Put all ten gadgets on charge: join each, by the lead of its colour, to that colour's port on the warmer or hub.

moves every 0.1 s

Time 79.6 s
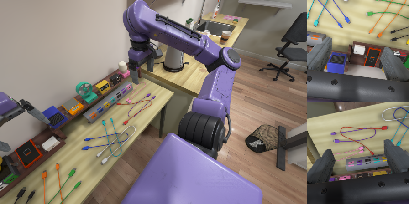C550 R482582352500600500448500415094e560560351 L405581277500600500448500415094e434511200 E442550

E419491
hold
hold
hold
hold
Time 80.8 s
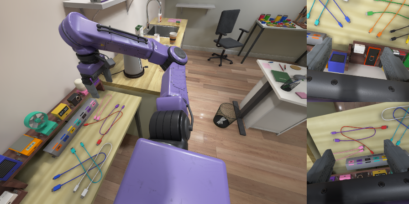C548 R449582341500600500474500403094e524561361 L396582248500600500474500403094e445512181 E426549

R501472499e500472500 L501472499e500472500
R501474499e500474500 L501474499e500473500
R500481500e500481500 L500481499e500480500
hold
hold
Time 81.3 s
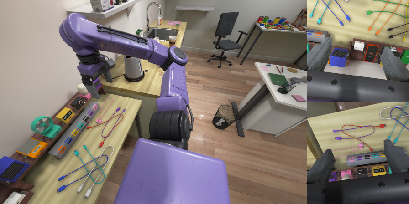C548 R449583341500600500474500403094e524561361 L396582247500600500474500403094e445511181 E426549

hold
hold
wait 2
R501501497499500500500
R501504492496500498500 L500500500
R502509483492499496500
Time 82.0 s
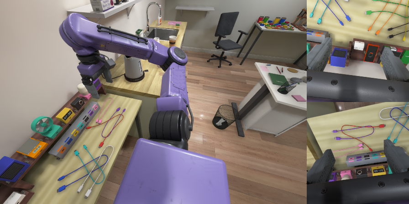C548 R449583340500600498474499403094e524561361 L396582247500600500474500403094e445511181 E426549

R503514473487499494500
R505517462482499492500
R507519452476500490500
R509518443471502487500
R510515435466504485500
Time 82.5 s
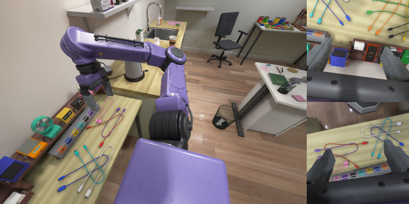C548 R451590325512596473473477406094e522561361 L396582247500600500474500403094e445511181 E426549

R510509430462506483500
R507502426459509481500
R502493425457513479500
R495485428457518478500
R485478434458523477500
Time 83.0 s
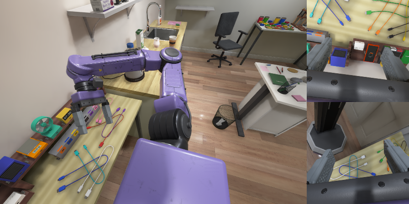C548 R454590296527561426451442435094e519561361 L396582247500600500474500403094e445511181 E426549

R474474442460527476500
R463473452463531475500
R452476463467534474500
R443483473472537472500
R437493484477539471500
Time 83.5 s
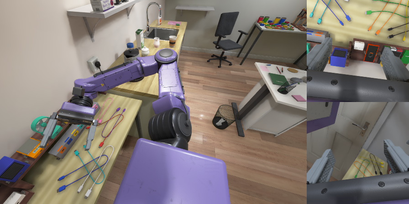C548 R439581276501510401415448493094e516563362 L396582247500600500474500403094e445511181 E426549

R434505494481541469500
R435519503486541468500
R438532511490541466500e494499500
R446545517495540465500e495497500
R455554523499538465500e493496499
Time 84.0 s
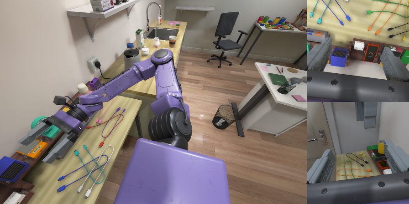C548 R414588277450503414414493550094e513563362 L396582247500600500474500403094e445511181 E426549

R466560526503536465500e494495499
R477562530507534466500
R488561532510531467500
R498557533512528468500
R506550533513526470500e495490498
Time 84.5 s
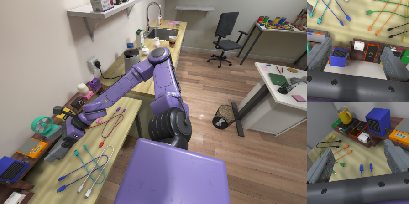C548 R404612288426540446449520584094e510561361 L396582247500600500474500403094e445511181 E426549

R513544533513524472500e496491498
R519539533514521474500e497492498
R523533532513519476500e498490498
R525527530513517477500e497490498
R527522527512516479500
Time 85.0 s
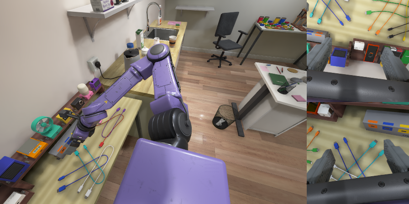C548 R411628301435572477483515597094e509557361 L396582247500600500474500403094e445511181 E426549

R527518524511514481500
R526514521510512484500
R523511518508510486500e498494498
R520508514507508488500e498496499
R516506511505506490500e498497499
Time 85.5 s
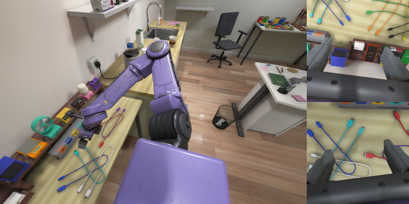C548 R421634310451587498502504600094e509554360 L396582247500600500474500403094e445511181 E426549

R512504508504504493500
R507502505502503496500
hold
hold
hold
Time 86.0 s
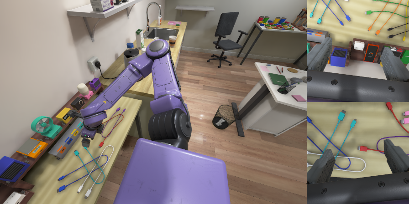C548 R425635312457590503507500600094e508553360 L396582247500600500474500403094e445511181 E426549

hold
B500500497
B500500491
B500500482
B500500473
R501500501 L501500502 B500500465
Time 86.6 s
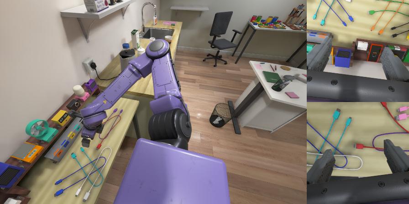C548 R425635312457590503507500600094e509553360 L396582248500600500474500403094e445511181 E426549

B500500458
B500500451
R501499500 B500500445
B500500438
B500500433
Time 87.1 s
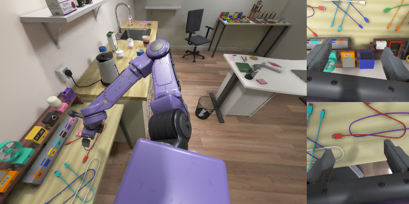C548 R425635312457590503507500600094e509553360 L396582248500600500474500403094e445511181 E426549

R501500501 L501500501 B500500427
B500500423
B500500419
B500500417
B500500415
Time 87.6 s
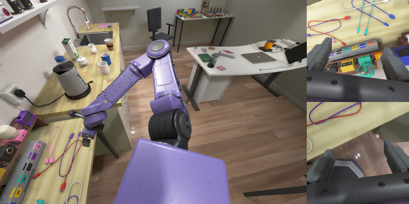C548 R425635312457590503507500600094e509554360 L396582248500600500474500403094e445511181 E426549

B500500413
B500500412
R501500500 B500500412
B500500414
B500500416
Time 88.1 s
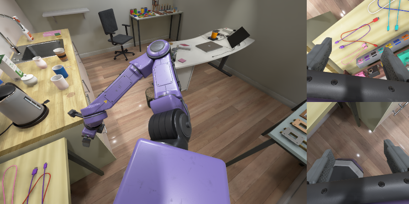C548 R425635312457590502507500600094e509554360 L396582248500600500474500403094e445511181 E426549

B500500418
B500500421
B500500426
B500500431
B500500436
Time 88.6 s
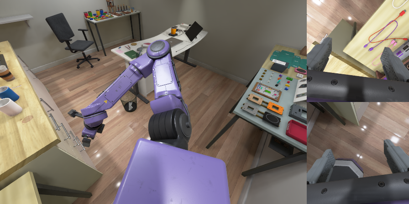C548 R425635312457590502507500600094e509554360 L396582248500600500474500403094e445511181 E426549

B500500442
R499500499 B500500448
B500500455
B500500463
B500500471
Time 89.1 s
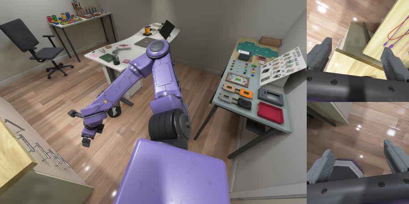C548 R425635312457590502506500600094e509554359 L396582248500600500474500403094e445511181 E426549

R500499499 L500500498 B500500479
B500500487
R499499498 L499499498 B501500495
B508500499
L499500499 B520500501
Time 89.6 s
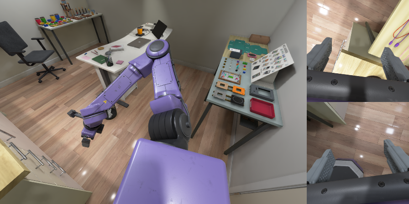C548 R424635312456590503506500600094e508553360 L395581248500600500474500403094e444511181 E426549

B535500501
B547500501
B557500501
B562500501
B565500501
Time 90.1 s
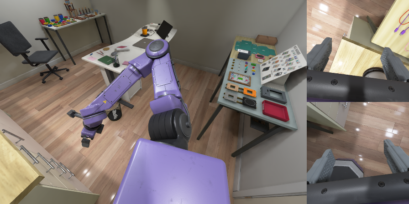C548 R425635312457590503507500600094e509553359 L396582247500600500474500403094e445511181 E426549

B564500501
B560500501
B552500501
B541500501
B528500501
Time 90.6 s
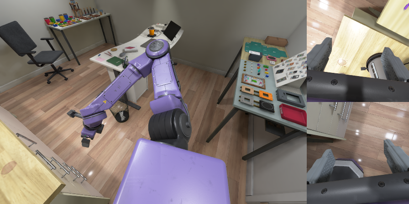C548 R425635312457590502507500600094e510553359 L396582247500600500474500403094e446511181 E426549

B514500500
B504500503
B499500509
B499500518
B500500527
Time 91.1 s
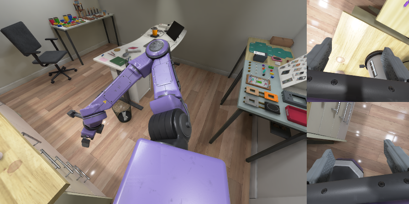C548 R424635312456590503506500600094e507553359 L395582248500600500474500403094e444511181 E426549

L496501499 B501500536
R497501499 L497501498 B500500545
B500500552
B500500559
B500500565
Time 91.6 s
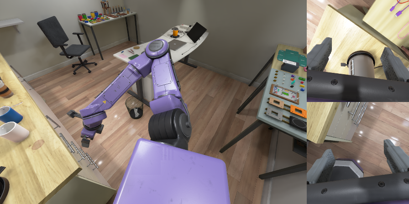C548 R424635312457590503507500600094e508553359 L396582247500600500474500403094e445511181 E426549

B500500571
B500500575
R499500499 L499500499 B500500579
B500500583
B500500585
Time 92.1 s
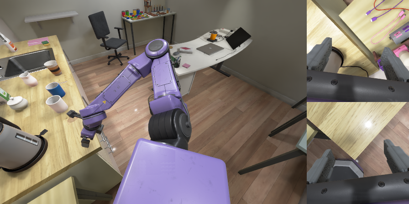C548 R424635312457590503507500600094e508553359 L396582247500600500474500403094e445511181 E426549

B500500587
B500500587
R500500500500499500500 B500500587
B500500585
B500500582
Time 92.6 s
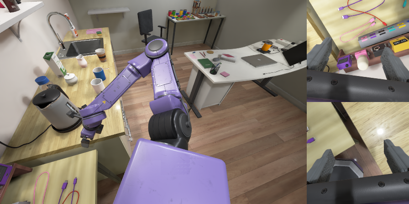C548 R424635312457590502506500600094e508553359 L395582247500600500474500403094e445511181 E426549

B500500579
B500500575
B500500570
R501500500 B500500563
B500500557
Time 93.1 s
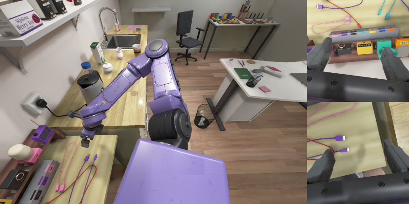C548 R424635312457590502506500600094e508553359 L395582247500600500474500403094e445511181 E426549

B500500550
R501499501 L501500501 B500500543
B500500534
B500500525
R501500501500501500500 B500500516
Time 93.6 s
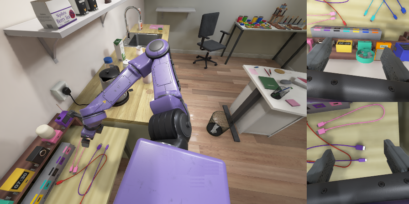C548 R424635312457590502506500600094e508553360 L396582247500600500474500403094e445511181 E426549

L501499502 B500500508
R501500501
hold
hold
hold
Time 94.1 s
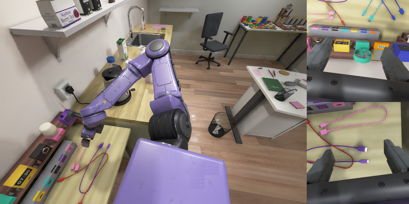C548 R424635312457590503507500600094e508553359 L396582248500600500474500403094e445511181 E426549

hold
L500500500
L501501502502500499500
L504502506505500498500
L507503511509500495500
L510503517514500493500
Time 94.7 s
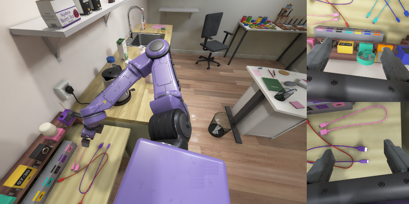C548 R424635312457590503507500600094e508553359 L397582250503600506474507404094e444511180 E426549

L513502523519500490500
L516499529524499489500
L518494534529498487500
L517486537533496486500
L514477538537493484500
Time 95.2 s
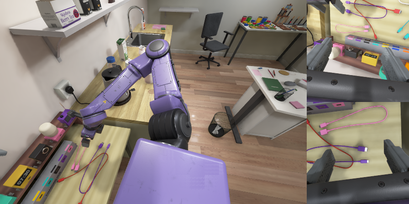C548 R424635312457590503507500600094e508553359 L403581263518589542481545413094e438515171 E426549

L509467536540490484500
L501457531543486483500
L491447524544482484500
L479440512545477483500
L465436498544472483500
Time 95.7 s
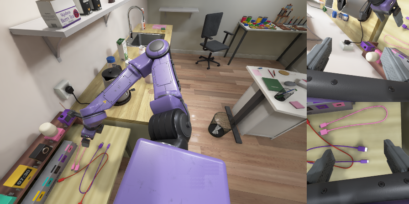C548 R424635312457590503507500600094e508553359 L402562274518544588511588453094e430526153 E426549

L451437481542467483500
L438443462538462482500
L428454442533458481500
L423468423528455479500
L423486406523452478500e521553443
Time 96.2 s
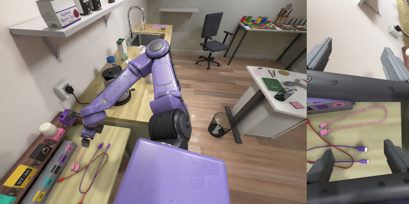C548 R424635312457590503507500600094e509553360 L376542255470499595543589515094e430544130 E426549

L429505392517451476500e529552446
L440525382511452473500e538550448
L455542374505453470500e546546452
L471558368503455465500e553541457
L488572363503457458500
